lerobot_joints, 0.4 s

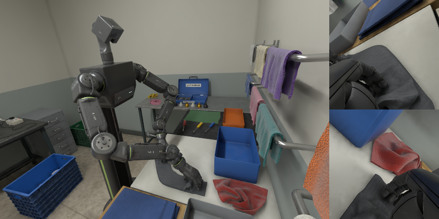R joints 37 32 -67 76 13 -47 61, 564 -170 820, 3 0 -100, 100 0 3, 51, tips 13 7 104, 17 71 105, 3 71 105, -11 70 102, -23 73 92. L joints 54 23 -113 100 9 -38 61, 347 -45 820, 1 -3 -100, -53 85 -3, 53, tips 13 -5 104, 18 -71 105, 3 -71 105, -11 -70 102, -24 -72 91. Torso joints 857. Base. Camera 701 -718 1447, -38 84 -38, 92 38 -9
{"right_j1.pos": 36.8, "right_j2.pos": 31.6, "right_j3.pos": -67.1, "right_j4.pos": 76.5, "right_j5.pos": 13.3, "right_j6.pos": -47.0, "right_j7.pos": 61.2, "right_grip.pos": 63, "right_thumb_x.pos": 12.5, "right_thumb_y.pos": 7.2, "right_thumb_z.pos": 104.5, "right_index_x.pos": 17.1, "right_index_y.pos": 71.3, "right_index_z.pos": 105.2, "right_middle_x.pos": 3.5, "right_middle_y.pos": 70.8, "right_middle_z.pos": 105.4, "right_ring_x.pos": -10.6, "right_ring_y.pos": 70.3, "right_ring_z.pos": 102.3, "right_little_x.pos": -23.2, "right_little_y.pos": 72.5, "right_little_z.pos": 91.5, "left_j1.pos": 53.7, "left_j2.pos": 23.0, "left_j3.pos": -112.7, "left_j4.pos": 100.2, "left_j5.pos": 9.1, "left_j6.pos": -38.2, "left_j7.pos": 60.7, "left_grip.pos": 66, "left_thumb_x.pos": 12.5, "left_thumb_y.pos": -4.7, "left_thumb_z.pos": 104.1, "left_index_x.pos": 17.8, "left_index_y.pos": -70.6, "left_index_z.pos": 105.3, "left_middle_x.pos": 3.4, "left_middle_y.pos": -70.9, "left_middle_z.pos": 105.2, "left_ring_x.pos": -10.8, "left_ring_y.pos": -70.4, "left_ring_z.pos": 101.9, "left_little_x.pos": -23.7, "left_little_y.pos": -72.2, "left_little_z.pos": 91.5, "t1.pos": 856.7, "forward.pos": 0.0, "left.pos": 0.0, "turn_left.pos": 0.0}

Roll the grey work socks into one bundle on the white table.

{"right_j1.pos": 37.9, "right_j2.pos": 30.7, "right_j3.pos": -67.0, "right_j4.pos": 74.4, "right_j5.pos": 14.4, "right_j6.pos": -46.4, "right_j7.pos": 60.0, "right_grip.pos": 62, "right_thumb_x.pos": 12.4, "right_thumb_y.pos": 8.0, "right_thumb_z.pos": 104.5, "right_index_x.pos": 17.2, "right_index_y.pos": 70.1, "right_index_z.pos": 105.2, "right_middle_x.pos": 3.7, "right_middle_y.pos": 71.2, "right_middle_z.pos": 105.3, "right_ring_x.pos": -10.6, "right_ring_y.pos": 70.9, "right_ring_z.pos": 102.1, "right_little_x.pos": -22.9, "right_little_y.pos": 72.9, "right_little_z.pos": 91.4, "left_j1.pos": 53.6, "left_j2.pos": 24.7, "left_j3.pos": -112.7, "left_j4.pos": 102.1, "left_j5.pos": 8.4, "left_j6.pos": -38.7, "left_j7.pos": 60.7, "left_grip.pos": 63, "left_thumb_x.pos": 12.7, "left_thumb_y.pos": -7.4, "left_thumb_z.pos": 104.5, "left_index_x.pos": 17.1, "left_index_y.pos": -71.1, "left_index_z.pos": 105.2, "left_middle_x.pos": 3.5, "left_middle_y.pos": -71.2, "left_middle_z.pos": 105.1, "left_ring_x.pos": -10.7, "left_ring_y.pos": -70.2, "left_ring_z.pos": 102.4, "left_little_x.pos": -24.1, "left_little_y.pos": -72.2, "left_little_z.pos": 91.6, "t1.pos": 856.7, "forward.pos": -0.1, "left.pos": -0.2, "turn_left.pos": 0.0}
